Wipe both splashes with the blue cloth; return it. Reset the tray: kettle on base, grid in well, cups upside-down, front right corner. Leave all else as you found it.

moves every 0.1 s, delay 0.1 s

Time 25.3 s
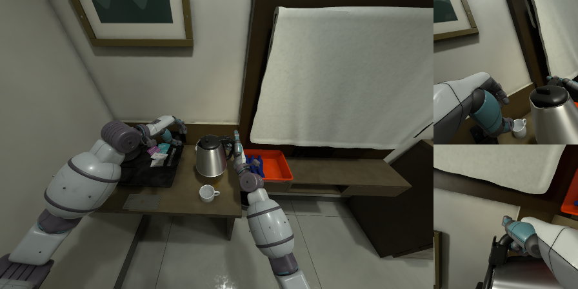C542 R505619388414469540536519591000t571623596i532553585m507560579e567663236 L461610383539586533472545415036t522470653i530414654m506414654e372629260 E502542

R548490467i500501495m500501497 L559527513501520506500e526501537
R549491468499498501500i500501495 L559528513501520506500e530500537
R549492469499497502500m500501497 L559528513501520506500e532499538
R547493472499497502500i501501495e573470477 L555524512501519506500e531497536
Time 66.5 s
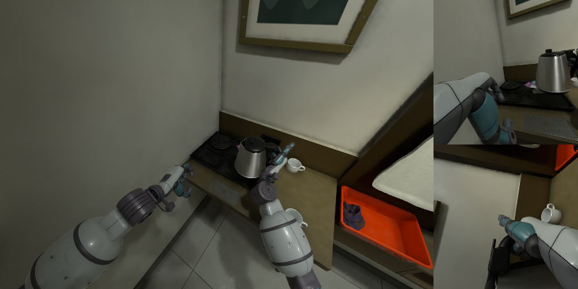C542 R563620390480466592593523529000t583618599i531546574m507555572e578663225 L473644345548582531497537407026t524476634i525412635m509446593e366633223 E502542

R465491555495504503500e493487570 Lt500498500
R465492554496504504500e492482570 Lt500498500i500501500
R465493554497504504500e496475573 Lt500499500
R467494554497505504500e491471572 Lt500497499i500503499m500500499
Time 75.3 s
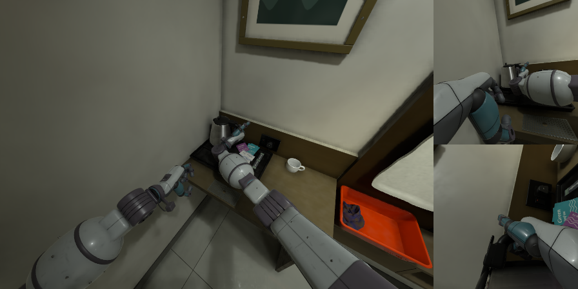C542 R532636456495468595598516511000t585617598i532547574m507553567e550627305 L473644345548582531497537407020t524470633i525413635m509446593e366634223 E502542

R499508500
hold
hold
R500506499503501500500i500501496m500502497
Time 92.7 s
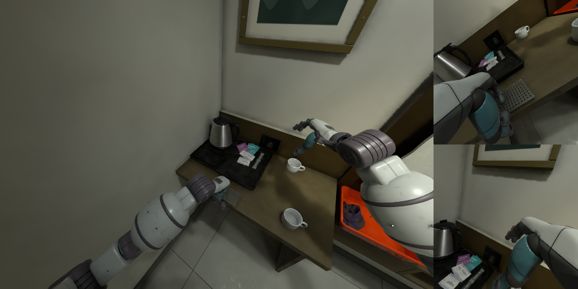C542 R588606373478588542524464590103t522498653i530620655m506623654e645620236 L506677347500600502445502417010t524462633i526418635m509445579e401650259 E502542

R519532510491479478500t500504500i500496500m500495500 L497477507
R519537512494480476500i499500500m500499500 L495472512
R519540514496481475500t500506500i500497500m500499500 L496470517499499500500
R515541515497483474500t500501500i500498500m500498500 L501470526499494500500
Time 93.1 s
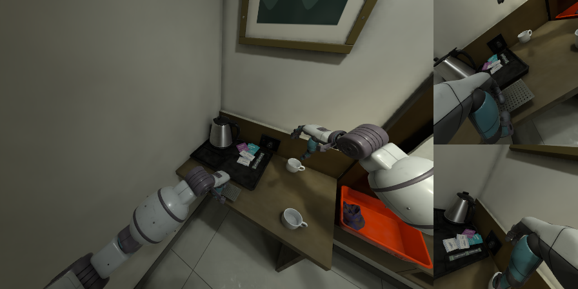C542 R596619377497596527488473595090t522504653i530614655m506614654e655605240 L505668350500600502445502417010t525462633i526418635m509445579e401648263 E502542

R512540516497485473500t500502500m500499500 L510474533500488500500
R510542516497486473500t500498500i500499500m500498500 L523479538501481500500
R510542516497487475500 L532482540501475500500
R511539515497490481500 L539483540501472500500e566499533
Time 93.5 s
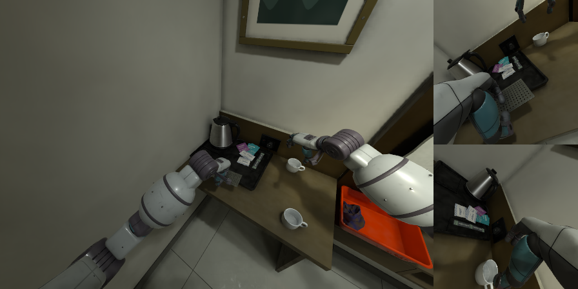C542 R604636383527593525459487590086t522506653i530612655m506613654e654603247 L508657362501600501458502409010t525462633i526418635m509445579e412647274 E502542

R511536514498493488500 L540482539501471500500e557487541
R510531513499496494500 L540481539502472500500e556481542
R508526511 L539482539502472500500e562480536
R504515506500500499500 L539482539501474500500
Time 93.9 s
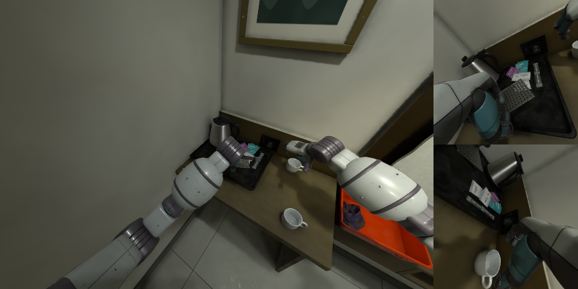C542 R609650389542587526448500585086t522505653i530611655m506612654e650607252 L523650378501600502496502400010t525462633i526418635m509445579e436643289 E502542

L538481540501475500500e560469535
L535480542500478500500i502510496m500499500e544455545
L528481544499483500500e527445550
L508483545497496500500e503450543
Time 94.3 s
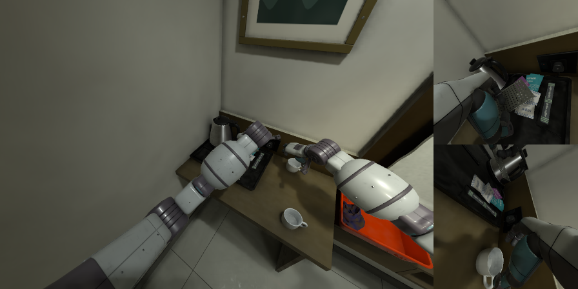C542 R610654391543586526448500585086t522505653i530611655m506612654e649608253 L538643394501600501530501405010t525462633i526418635m509445579e459631304 E502542

L486490540495510499500e481468529
L462500526495522498500e455492511
L449509511496529497500e438507498
L443515501497530498500e429513489
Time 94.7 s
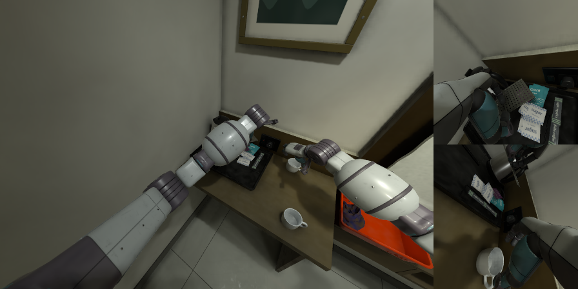C542 R610655390543587526448500585086t522505653i530611655m506612654e649608252 L535639409500600495523495403010t525462633i526418635m509444579e455617316 E502542

L443518495498529498500e433514484
L445521493499527499500e440517478
R501500501 L446522493500526499500
L446524493500524499500
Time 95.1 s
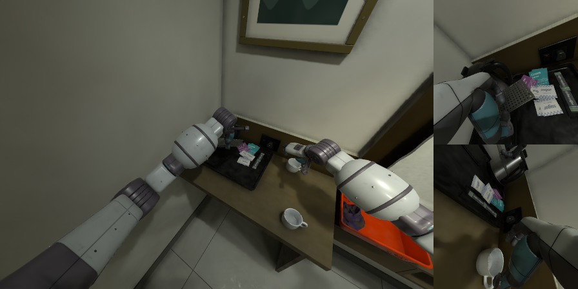C542 R610654391543586526448500585086t522505653i530611655m506612654e649608252 L514645408499600492483492402010t525462633i526418635m509444579e429622311 E502542

L445524494500522499500
L447526496501519499500
L453528498501517499500
L466529504500511499500
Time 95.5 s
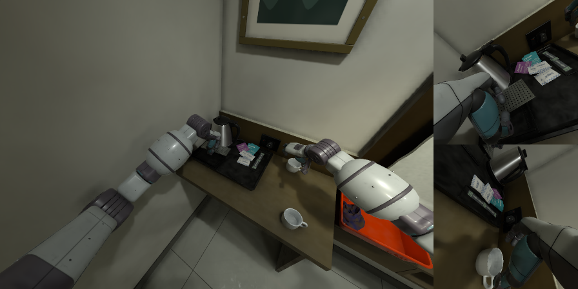C542 R610654391543586526448500585086t522505653i530611655m506612654e649608253 L493654406497600494454493412010t525462633i526418635m509444579e409624303 E502542

L480526509500506500500
L493526508
L498524504
L500516501
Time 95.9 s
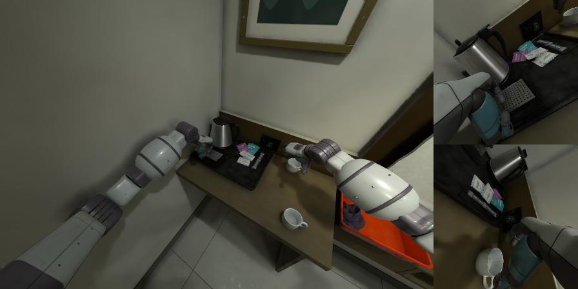C542 R610654391543586526448500585086t522505653i530611655m506612654e649608252 L483665408496600494444493417010t525462633i526418635m509444579e404625299 E502542

L499506500
hold
hold
hold
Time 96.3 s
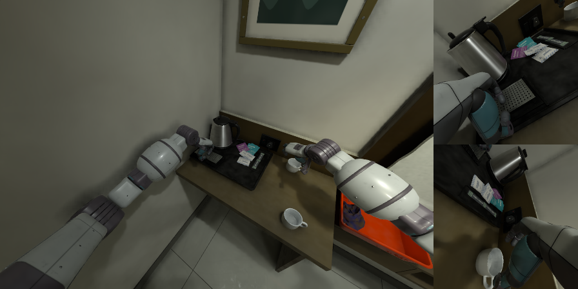C542 R610654391543586526448500585086t522505653i530611655m506612654e649608253 L483669409496600494444493417010t525462633i526418635m509444579e405626299 E502542

L501501500499499500500
L501502498498499500500
L501504498498499499500
L500505499498499499500
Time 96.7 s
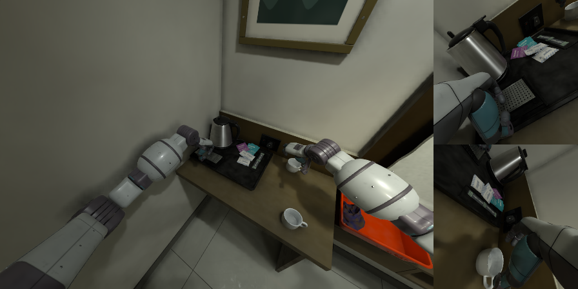C542 R610654391543586526448500585086t522505653i530611655m506612654e649608253 L483670408496600493445492417010t525462633i526418635m509444579e405626299 E502542

L500506500499499500500
L500505500
L500506500
L500506500
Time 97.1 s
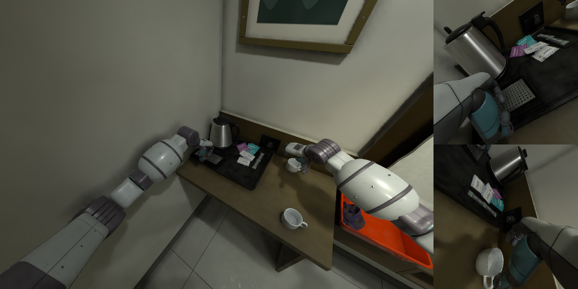C542 R610654391543586526448500585086t522505653i530611655m506612654e649608253 L483672408497600491446491416010t525462633i526418635m509444579e406627298 E502542

L500505499
hold
L500499500
hold
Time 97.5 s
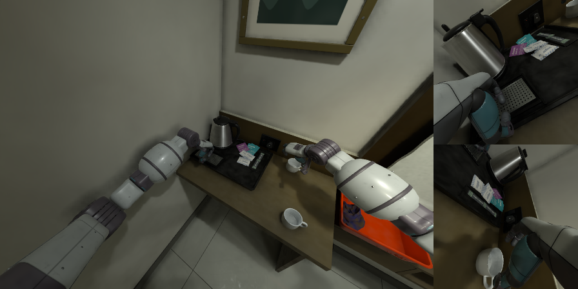C542 R610654391543586526448500585086t522505653i530611655m506612654e649608253 L483673408497600492446491416011t525463634i527419634m509444579e406627298 E502542

hold
hold
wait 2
Le504504498
Le513511494
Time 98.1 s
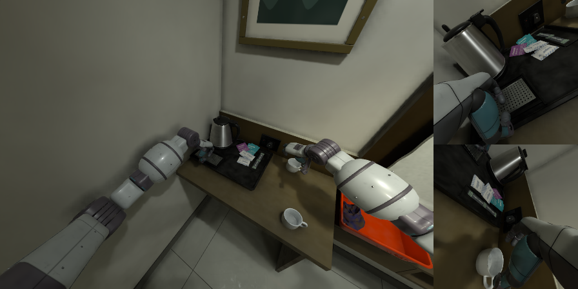C542 R610654391543586526448500585086t522505653i530611655m506612654e649608253 L483673408497600491446491416011t525463634i527419634m509444579e406627298 E502542

Le521518490
Le525520489
Le526519490
Le522515492
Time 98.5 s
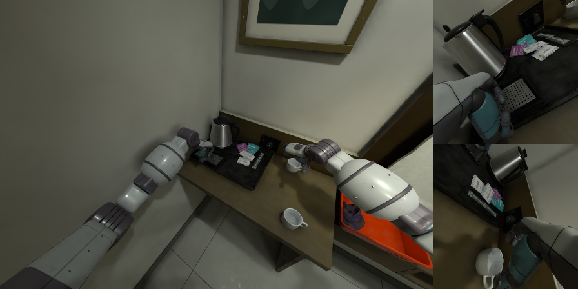C542 R610654391543586526448500585086t522505653i530611655m506612654e649608253 L483673408497600491446491416011t525463634i527419634m509444579e413633295 E502542

L500501499
hold
hold
hold
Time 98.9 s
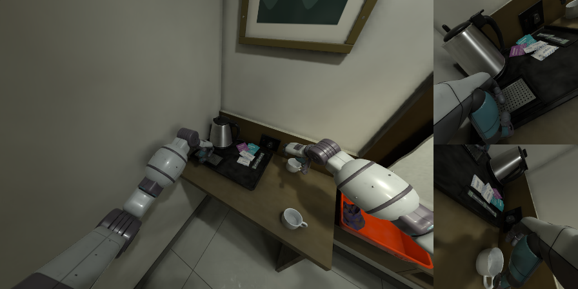C542 R610654391543586526448500585086t522505653i530611655m506612654e649608253 L483673408497600492446491416011t525463634i527419634m509444579e418637293 E502542

Lt501490496
Lt500495498i500504498
Lt500501500i500500501
Li500499500
Lt500501500
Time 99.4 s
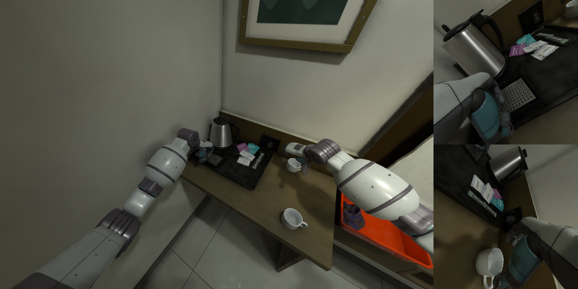C542 R610654391543586526448500585086t522505653i530611655m506612654e649608253 L483673408497600492446491416011t525463634i526419634m509444579e418637293 E502542

Lt500504500i500497500m500501503
Lt500507501i499495501m500502508
Lt500506500m500502509
Lt500505501m500500507
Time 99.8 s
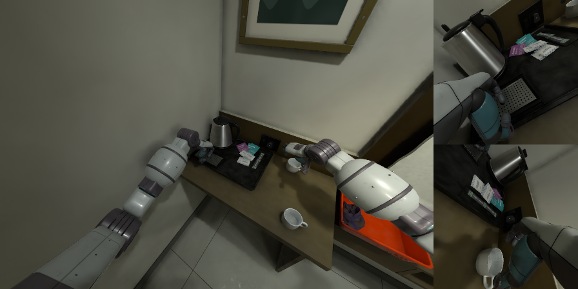C542 R610654391543586526448500585086t522505653i530611655m506612654e649608253 L483673408497600491446491416015t525467634i526416635m509445582e418637293 E502542

Lt500503500m500499504
hold
R500506500 L500496500m500500501
R501516499500501500500 L500487500
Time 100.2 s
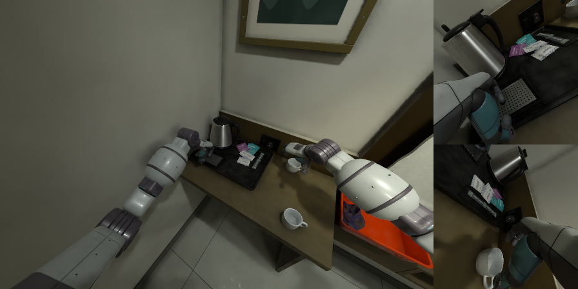C542 R610654391543586526448500585086t522505653i530611655m506612654e649608253 L483673408497600491446491416020t525470633i526414635m509445589e418637293 E502542

R502524499 L500477501m500500501
R503524500500501500500 L500471501t500499500m500500502
R502522501 L500464500499499498500m500500502
R502521501 L501458499498499496500m500500502
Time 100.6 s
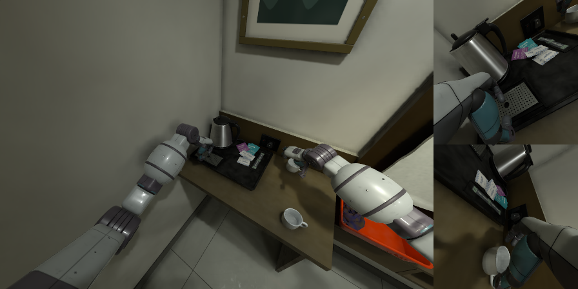C542 R611662391543586526449500586086t522505653i530611655m506612654e648611252 L483665408497600492446491416021t524471634i526414635m509446591e418635295 E502542

R502516500 L510461491498493492500
L525472478500485488500
L540488462504479487500
L548495455509477488500e527544448
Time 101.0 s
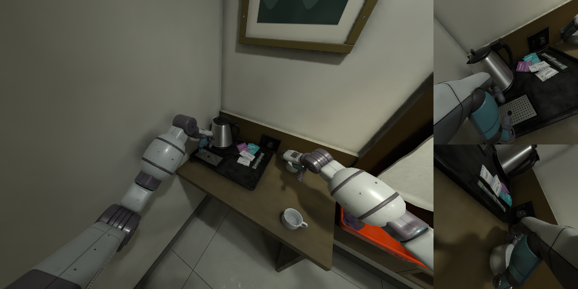C542 R611668391543587526449500586086t522505653i530611655m506612654e646613251 L488651404508599491454495411020t524470634i526414635m509446592e419636294 E502542

L548497453511478485500e527543440
L543494457511480479500e515536440
L531491467508485473500e502526446
L518490478503491468500e488516458
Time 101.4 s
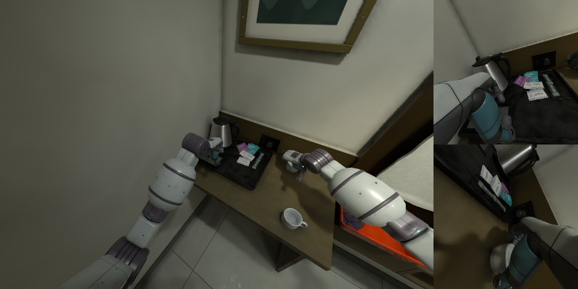C542 R611668391543587526449500586086t522505653i530611655m506612654e646613251 L506648388530595509484515402020t525470634i526414635m509446592e427652273 E502542

L506488490499496466500e485509468
L499489498496499465500
L495490503494501465500
L492491506492503465500
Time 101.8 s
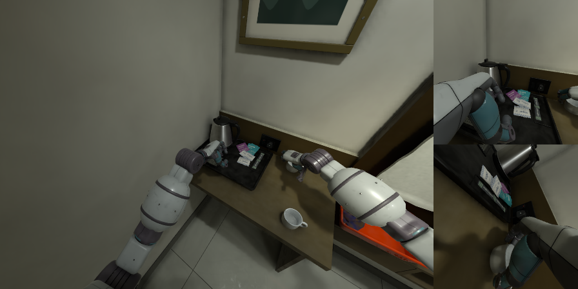C542 R611668391543586526449500586086t522505653i530611655m506612654e646613251 L513642382567573514499519402020t525470634i526414635m509446592e424657259 E502542

L489491508490503465500
L488492510489503466500
L489493511488503466500
L490494511487503467500
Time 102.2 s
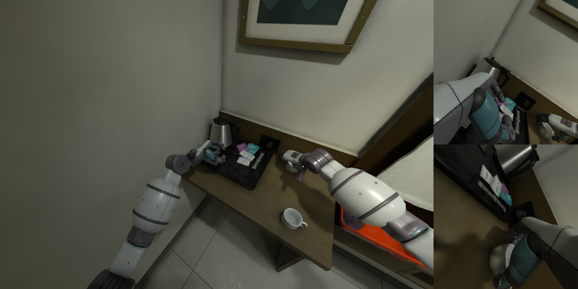C542 R611668391543586526449500586086t522505653i530611655m506612654e646613251 L511636384593536503501505400020t525470634i526414635m509446592e421657255 E502542

L492495510486502468500e512503499
L493496510486502468500e509502499
L495496508485501469500e506502499
L498496506484500470500e506503496
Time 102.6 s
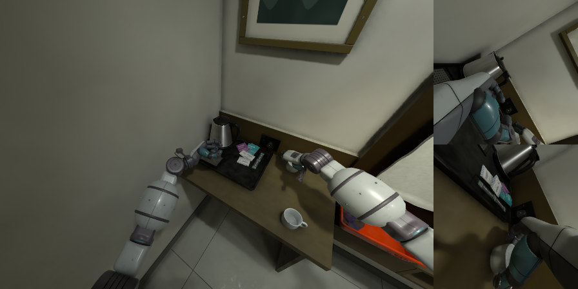C542 R611668391543587526449500586086t522505653i530611655m506612654e646613251 L507632388600492497495487401020t525470634i526414635m509446592e424658255 E502542

L501497502486498473500e505503493
L503497500489497478500e506504490
L503498499492497486500
Le504502495
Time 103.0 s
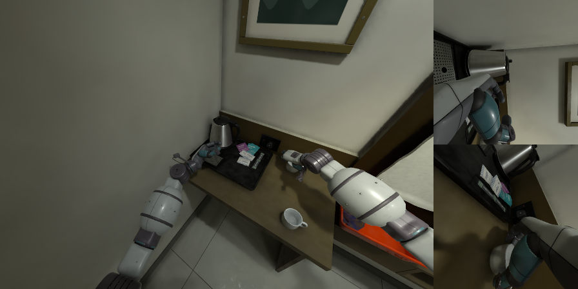C542 R611668391543586526449500586086t522505653i530611655m506612654e646613251 L506628390590456503489472405020t525470634i526414635m509446592e426659253 E502542

hold
hold
hold
hold
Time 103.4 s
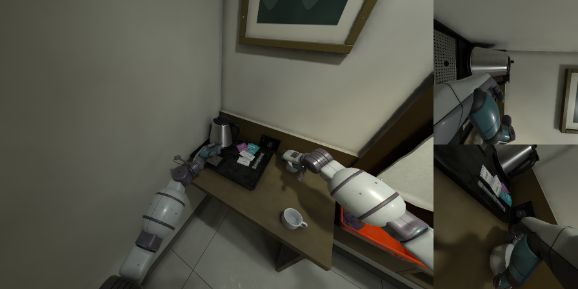C542 R611668391543586526449500586086t522505653i530611655m506612654e646613251 L507628390587451506489469406020t525470634i526414635m509446592e427660252 E502542

hold
L500499499
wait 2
L501500500
Lt500501502i499498503m500500502
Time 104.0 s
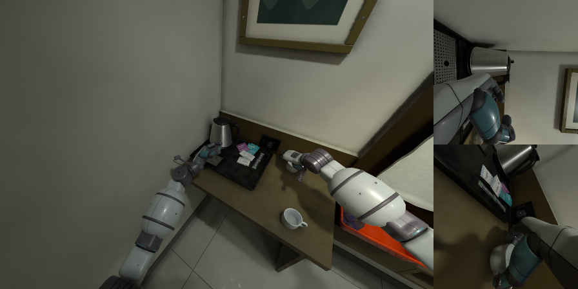C542 R611668391543586526449500586086t522505653i530611655m506612654e646613251 L507628390587451506489469406020t525470634i526414635m509446592e427660252 E502542

Lt500508511i499488513m499498517
Lt501523519i501472519m498483542
Lt501535516i503464513m497446556
Lt500534507i506471504m498436542
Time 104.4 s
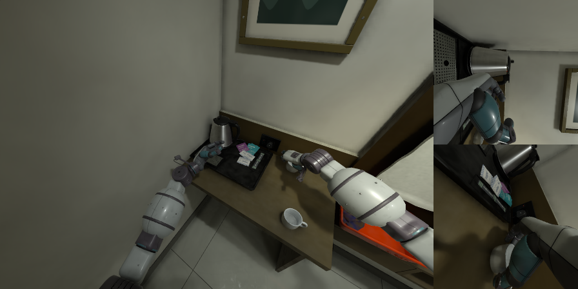C542 R611668391543586526449500586086t522505653i530611655m506612654e646613251 L507628390587451506489469406038t525479645i524399650m508444613e427660252 E502542

Lt497521500m499449518
Lt496509498m500475501
Lm500486500
hold
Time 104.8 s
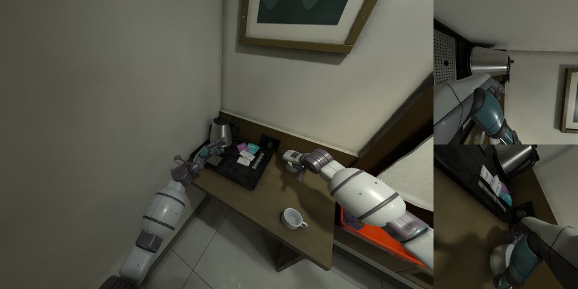C542 R611668391543586526449500586086t522505653i530611655m506612654e646613251 L507628390587451506489469406118t523513652i530370653m505378654e427660252 E502542

hold
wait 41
Rt500505500i500496500m500496500
Rt500506500i500495500m500495500
Rt500506500i500495500m500495500
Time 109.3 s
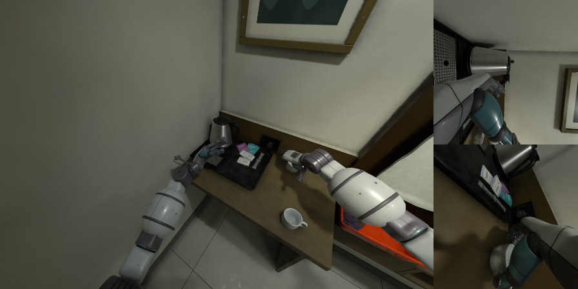C542 R611668391543586526449500586082t522507653i530609655m506610654e646613251 L507628390587451506489469406119t521514652i530370653m505370655e427660252 E502542

Rt500505500i500495500m500495500
Rt499505500i500495500m500495500
Rt499505500i500495500m500495500
Rt500504500i500495500m500495500
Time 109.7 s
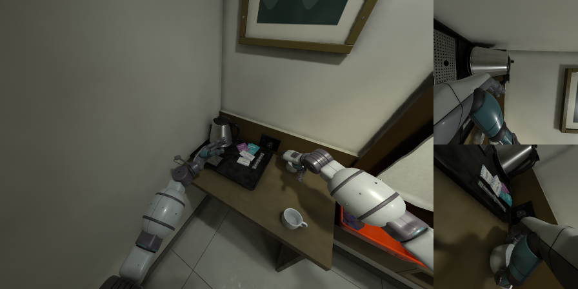C542 R611668391543586526449500586069t522513653i530603655m506603654e646613251 L507628390587451506489469406119t521514652i530370653m505370655e427660252 E502542

Rt500499500i500495500m499500500
Rt500498500i500495500m500501500
Ri500495500
Rt500504500i500499500m500499500
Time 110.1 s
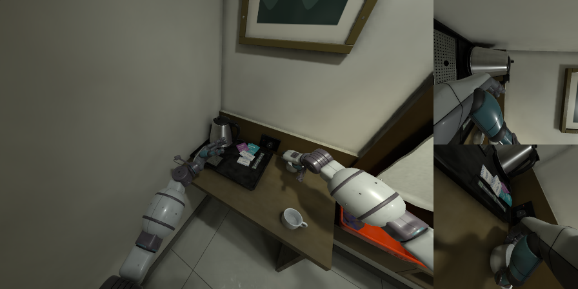C542 R611668391543586526449500586067t521513653i530598655m506603654e646613251 L507628390587451506489469406119t521514652i530370653m505370655e427660252 E502542

Rt500510500i500497500m500497500
Rt501515499i500494499m500495499
Rt501515499i500491499m500495499
Rt501515499i500490499m500494499
Ri500490499
hold
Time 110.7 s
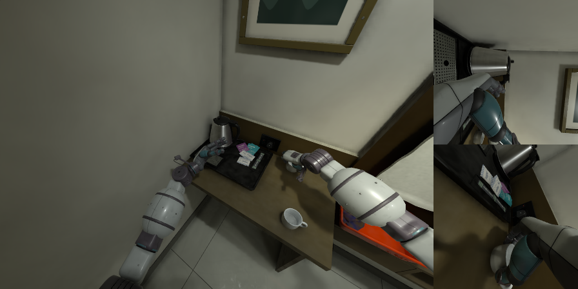C542 R611668391543586526449500586063t521516653i530597655m506602654e646613251 L507628390587451506489469406119t521514652i530370653m505370655e427660252 E502542

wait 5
R498484498 Lt500491502i500506501m500503500
R495468495500500501500 Lt500487502i500510501m500506500
R489455494501500505500 Lt500491501i500511501m500509500
R481457493501499510500 Lt500495500m500511500
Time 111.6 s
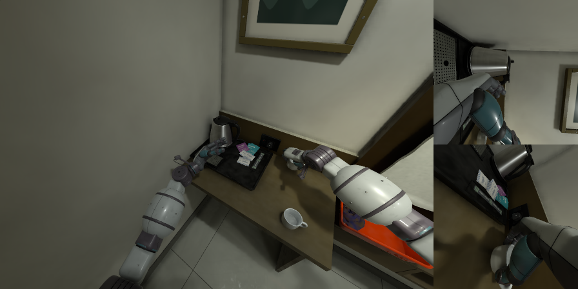C542 R610660389542587526449499586063t522516653i530596655m506601654e648611251 L507628390587451506489469406107t522504654i530379655m505375655e427660251 E502542

R466462496501498518500 Lt500496500i500505500m500510500
R455469500500498525500 Lt500496500i500504500m500504500
R447478503498498531500 Lt500499500i500499500m501500500
R446483505498498533500 Lt500495500i500502500m500501499
